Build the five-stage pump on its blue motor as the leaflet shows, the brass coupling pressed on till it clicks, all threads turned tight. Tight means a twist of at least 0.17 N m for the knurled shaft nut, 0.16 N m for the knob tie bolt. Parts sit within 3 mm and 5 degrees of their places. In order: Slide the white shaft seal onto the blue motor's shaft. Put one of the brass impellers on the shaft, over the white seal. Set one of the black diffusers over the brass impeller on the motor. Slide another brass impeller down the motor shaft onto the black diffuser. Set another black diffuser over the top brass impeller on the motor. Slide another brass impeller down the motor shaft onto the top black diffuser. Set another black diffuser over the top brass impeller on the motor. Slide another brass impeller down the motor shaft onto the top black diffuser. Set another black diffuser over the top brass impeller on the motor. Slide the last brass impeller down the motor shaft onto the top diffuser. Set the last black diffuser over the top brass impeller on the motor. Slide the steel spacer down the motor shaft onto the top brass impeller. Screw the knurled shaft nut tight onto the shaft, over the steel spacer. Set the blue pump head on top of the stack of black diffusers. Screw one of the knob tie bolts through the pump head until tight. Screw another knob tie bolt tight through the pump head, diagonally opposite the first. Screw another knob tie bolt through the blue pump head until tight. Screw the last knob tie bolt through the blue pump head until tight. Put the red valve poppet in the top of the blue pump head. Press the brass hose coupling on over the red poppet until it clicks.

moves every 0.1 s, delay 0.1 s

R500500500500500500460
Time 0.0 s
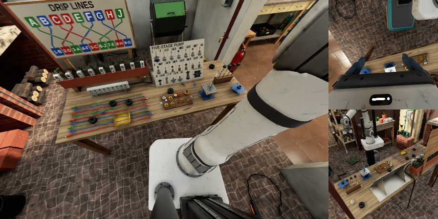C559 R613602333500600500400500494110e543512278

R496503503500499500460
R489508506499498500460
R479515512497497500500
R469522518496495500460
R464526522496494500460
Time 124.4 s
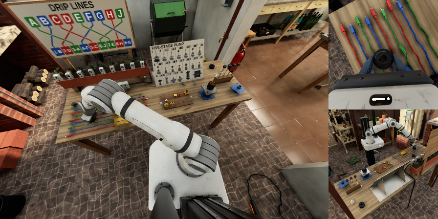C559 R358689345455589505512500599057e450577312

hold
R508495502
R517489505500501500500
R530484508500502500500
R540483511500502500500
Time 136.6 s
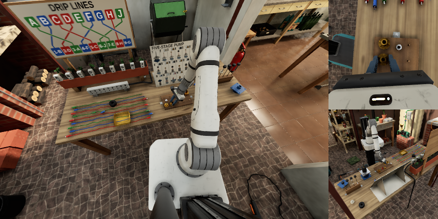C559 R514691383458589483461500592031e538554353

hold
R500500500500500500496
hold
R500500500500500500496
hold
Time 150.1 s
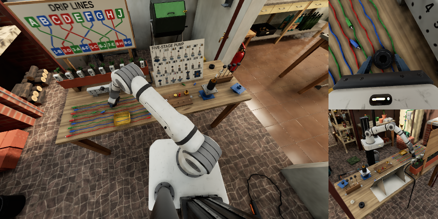C559 R387695384455589506512500599061e465579335

R500500500500500500495
hold
R500500500500499500495
hold
hold
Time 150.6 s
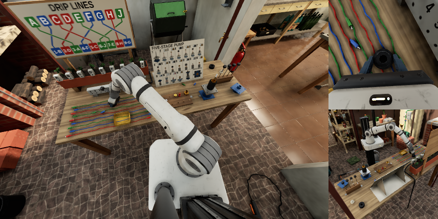C559 R387695384455589505511500599057e465579336

R500496500
R500490500
R500486500
R500485500
R501489499
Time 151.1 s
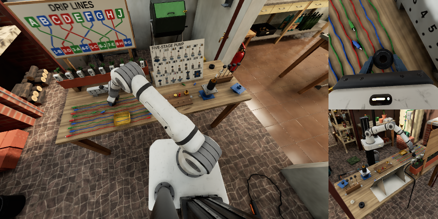C559 R387691384455589506511500599057e466576335

hold
R500498500
hold
hold
R507494501500501500500
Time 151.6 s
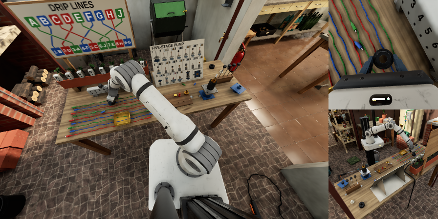C559 R387689384455589505511500599057e466574334

R517488502500502500500
R530483504500503500500
R540481505499503500500
R547480506499503500500
R550480506500503500500
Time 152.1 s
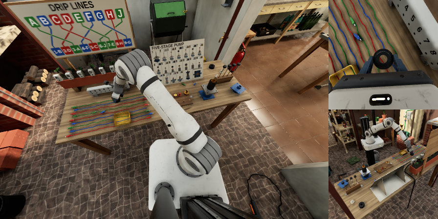C559 R404680387455589507517500599057e476561335

R550481506500504499500
R550482506500504499500
R551482506500503500500
R551482506500503500500
R551483506500504499500
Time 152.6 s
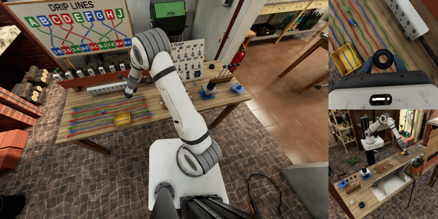C559 R432670391455589511523500597057e493546334

R551484506500504499500
R551484507499504500500
R551483507499504500500
R550483507500504500500
R550484506500503499500
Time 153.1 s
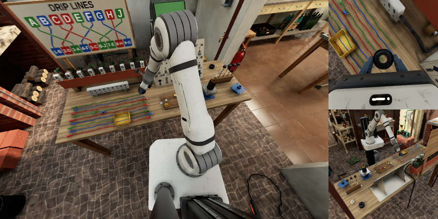C559 R460661395456589514531500595057e509536332

R551484506500503499500
R551485507500504500500
R551485507500504500500
R551485507500504499500
R551485507500504499500
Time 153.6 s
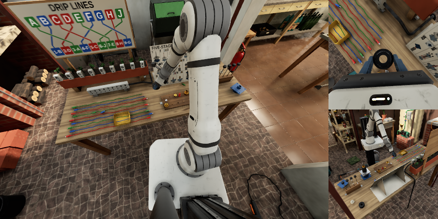C559 R488652399458589517537500593057e525529328

R551485506500503500500
R552485507500503500500
R552486507500504499500
R551486507500504499500
R551485507500504500500
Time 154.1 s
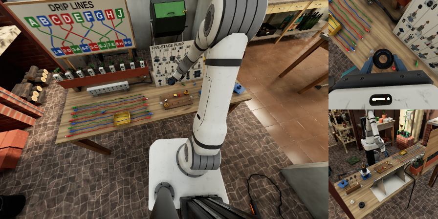C559 R516644402459589520543500590057e538526324

R551486507500504500500
R552487507500504500500
R552487507500503499500
R552487507499504499500
R551488507499504500500
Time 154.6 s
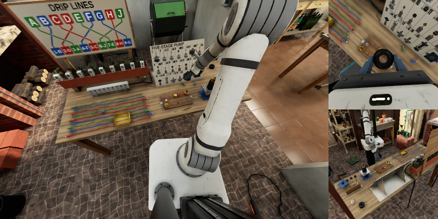C559 R544637407461589522550500587057e549526322

R551489507500504500500
R552489507501504499500
R553489507500504499500
R553491507500503500500
R553493507500503500500
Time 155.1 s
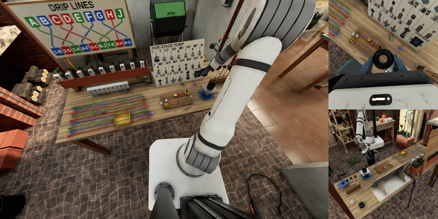C559 R570631410462589525555500584057e558529323

R550496507500504500500
R546500506500504500500
R534505505
R520508503500502499500
R508506501
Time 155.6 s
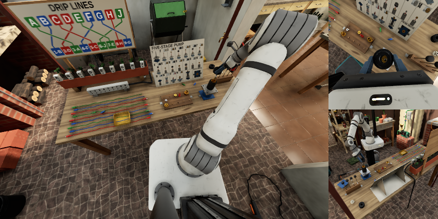C559 R594632413463589527560501580057e571537327

hold
hold
hold
R500505500
R500511500
R500515500
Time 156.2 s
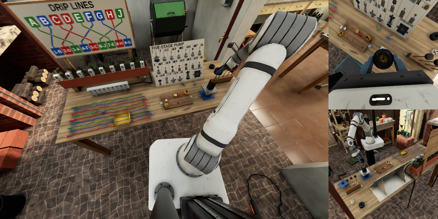C559 R595634414464589527560500580057e572538328

R500518500
R500524500
R500530500
R500528499
R500522499501500500500
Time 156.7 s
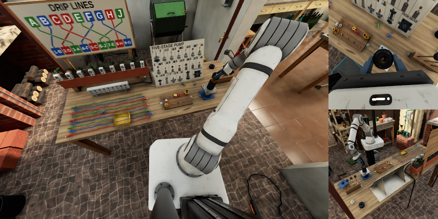C559 R595647413464589527560500580057e575543332

R500516500
R500511500
R500506500
hold
hold
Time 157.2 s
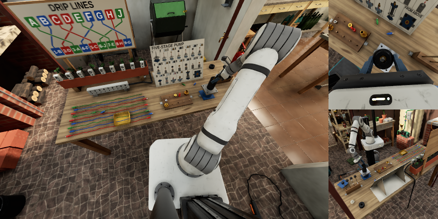C559 R595654413464589527560500580057e576545334

R500500500500500500510
hold
hold
hold
R500498500
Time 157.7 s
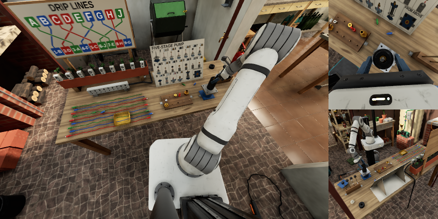C559 R595654413464589527560500580067e576545334

R500490500
R499481499
R494470497500497500500
R485465495500494500500
R470475490500490500500
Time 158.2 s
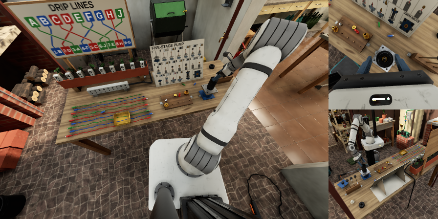C559 R592642413463589526557499582067e572539330

R456491485499487500500
R450503484499486500500
R449509484500486501500
R450512483500485501500
R451514484500485500500
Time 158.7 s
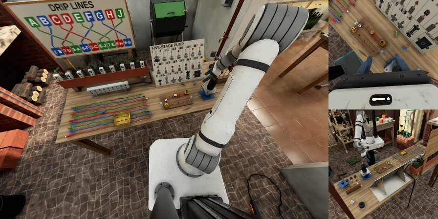C559 R566643404457589515533500594067e561533327

R451515484500486500500
R452516484500486501500
R453518484500486501500
R454520484500486500500
R454521484500486500500
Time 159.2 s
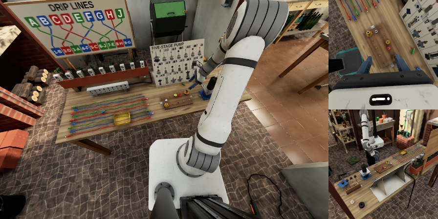C559 R540653395455589504507500600067e551532330

R454521484500485500500
R455522485499485500500
R456524485500486501500
R457527485500486501500
R459528486500486500500
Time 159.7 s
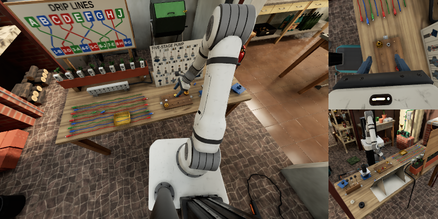C559 R515666386456589491480500598067e539537338

R463530488500487500500
R469530489500488500500
R480526493500491500500
R490519496500494501500
R497510498500497501500
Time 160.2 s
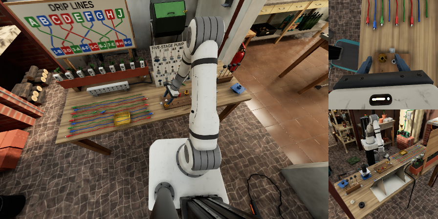C559 R501680381458589482461500592067e530546347

hold
hold
R500499500
hold
hold
R500499500
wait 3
R501506499500500500496
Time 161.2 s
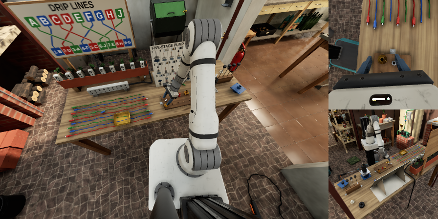C559 R501681381458589482460500592067e530546347

R502513497
R502518497500501500496
R501519497
R501516498500500500496
R500511500
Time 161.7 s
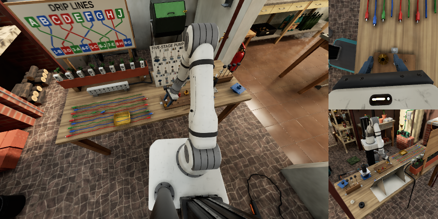C559 R502689380458589482461500592055e530552352

R500505500500500500496
hold
R500499500501500500496
hold
R500500500500500500496
